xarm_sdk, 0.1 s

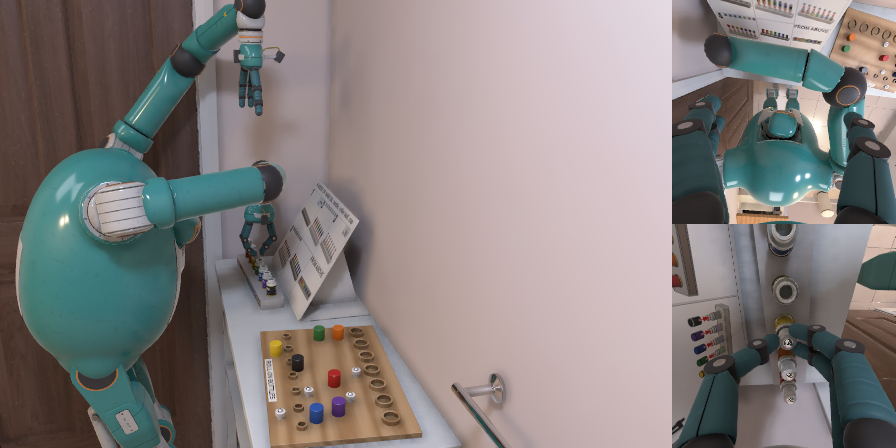R 380 148 85, -7 0 -100, -100 0 7, 10, tips 0 -13 144, 12 13 145, -12 15 146. L 340 -4 528, 0 0 -100, 0 -100 0, 126, tips 0 75 145, 12 -74 147, -12 -74 147. Base. Camera 30 -1487 723, 32 89 -32, 94 -33 3
right.set_servo_cartesian([379.9, 147.9, 84.6, 175.9, 0.2, -89.8])
right.set_gripper_position(65)
right.move_thumb(0.0, -12.8, 144.4)
right.move_index(11.5, 12.8, 145.2)
right.move_middle(-11.5, 15.0, 145.9)
left.set_servo_cartesian([339.7, -4.2, 527.9, -180.0, -0.1, -0.1])
left.set_gripper_position(850)
left.move_thumb(0.0, 75.1, 145.4)
left.move_index(11.5, -74.1, 146.5)
left.move_middle(-11.5, -74.1, 146.5)
base.move(0.0, 0.0, 0.0)

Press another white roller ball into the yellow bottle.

right.set_servo_cartesian([380.0, 147.9, 85.0, 176.0, 0.1, -89.7])
right.set_gripper_position(104)
right.move_thumb(0.0, -16.3, 144.4)
right.move_index(11.5, 16.2, 145.2)
right.move_middle(-11.5, 18.5, 145.9)
left.set_servo_cartesian([339.8, -3.9, 528.2, -180.0, -0.2, 0.0])
base.move(-0.2, -0.1, 0.0)
